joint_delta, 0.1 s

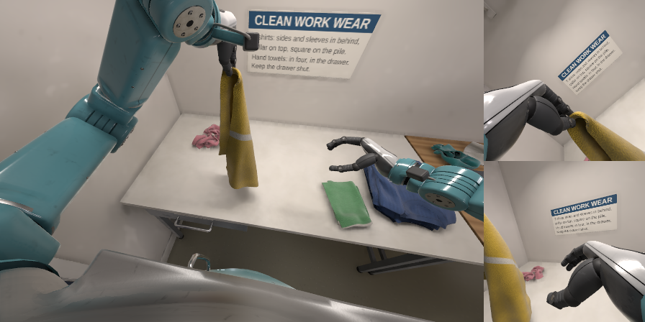R joints 73 76 -95 117 51 -1 82, 459 -197 1176, 12 82 -56, 98 0 21, 60, tips 15 9 124, 21 84 125, 4 84 126. L joints 77 22 -44 119 27 -112 53, 502 115 1386, 42 0 -91, -91 0 -42, 0, tips 16 -34 125, 22 -50 125, 5 -49 126. Torso joints 480. Base. Head 10 50. Camera 100 13 1532, 63 11 -77, 18 -98 0

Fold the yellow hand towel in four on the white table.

R500500500500500500500501t500500500i500499500m500500500 L500500500500500500500499t504461481i496526486m500515492
